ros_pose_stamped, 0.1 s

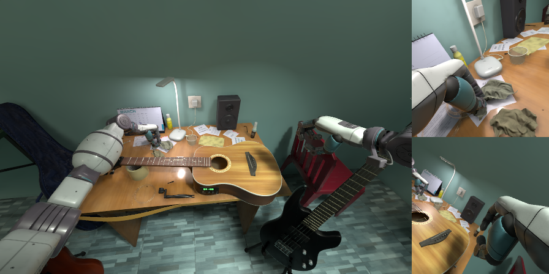R 593 -405 266, 39 19 -90, 87 24 43, 5, tips 24 40 133, 27 76 135, 9 54 93. L 926 215 22, -8 -26 -96, -87 50 -6, 0, tips 22 -47 154, 25 -65 155, 9 -54 84. Base. Head -6 40. Camera 224 -9 638, 76 -8 -64, -10 -99 0
right_pose: {position: {x: 0.5932, y: -0.4050, z: 0.2661}, orientation: {x: 0.583, y: 0.782, z: 0.196, w: 0.101}}
right_gripper: {position: 0.0047}
right_thumb: {thumb_x: 0.0240, thumb_y: 0.0401, thumb_z: 0.1333}
right_index: {index_x: 0.0266, index_y: 0.0760, index_z: 0.1351}
right_middle: {middle_x: 0.0086, middle_y: 0.0544, middle_z: 0.0932}
left_pose: {position: {x: 0.9257, y: 0.2150, z: 0.0224}, orientation: {x: 0.494, y: -0.859, z: 0.093, w: 0.098}}
left_gripper: {position: 0.0000}
left_thumb: {thumb_x: 0.0216, thumb_y: -0.0466, thumb_z: 0.1544}
left_index: {index_x: 0.0249, index_y: -0.0651, index_z: 0.1552}
left_middle: {middle_x: 0.0090, middle_y: -0.0542, middle_z: 0.0842}
base: {forward: 0.0000, left: 0.0000, turn_left: 0.000}
head: {pan: -0.100, tilt: 0.700}

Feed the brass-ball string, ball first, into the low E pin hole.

right_pose: {position: {x: 0.5937, y: -0.4049, z: 0.2659}, orientation: {x: 0.583, y: 0.782, z: 0.196, w: 0.101}}
right_gripper: {position: 0.0049}
right_thumb: {thumb_x: 0.0239, thumb_y: 0.0403, thumb_z: 0.1333}
right_index: {index_x: 0.0267, index_y: 0.0763, index_z: 0.1351}
right_middle: {middle_x: 0.0085, middle_y: 0.0538, middle_z: 0.0930}
left_pose: {position: {x: 0.9256, y: 0.2151, z: 0.0201}, orientation: {x: 0.494, y: -0.859, z: 0.093, w: 0.098}}
left_thumb: {thumb_x: 0.0238, thumb_y: -0.0750, thumb_z: 0.1437}
left_index: {index_x: 0.0298, index_y: -0.0389, index_z: 0.1444}
left_middle: {middle_x: 0.0089, middle_y: -0.0542, middle_z: 0.0802}
base: {forward: 0.0002, left: -0.0001, turn_left: 0.000}
head: {pan: -0.101, tilt: 0.700}
